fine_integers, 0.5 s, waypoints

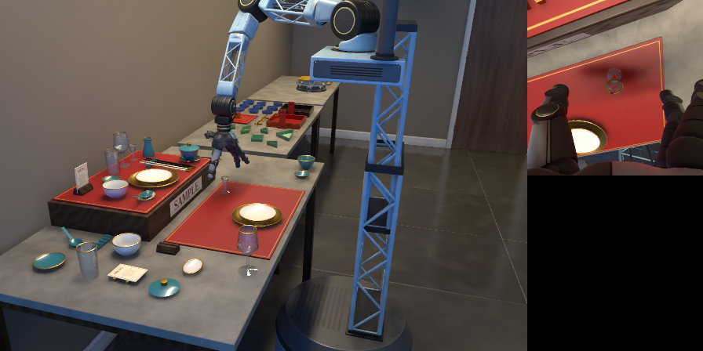R 559 15 115, 0 -1 -100, -34 -94 1, 152, tips 0 -92 176, 30 124 157, 0 90 178, -30 119 162. Base. Camera -96 1778 826, 25 -90 -37, -96 -27 2
55938,1453,11453,30809,-5342,43,15230,0,-9181,17625,3034,12418,15732,0,8970,17828,-3034,11939,16164,0,0,0

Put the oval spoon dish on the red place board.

54790,8443,11620,30552,-6704,30,13107,0,-7753,17553,3034,12455,15710,0,7445,17762,-3034,12439,15684,0,0,0
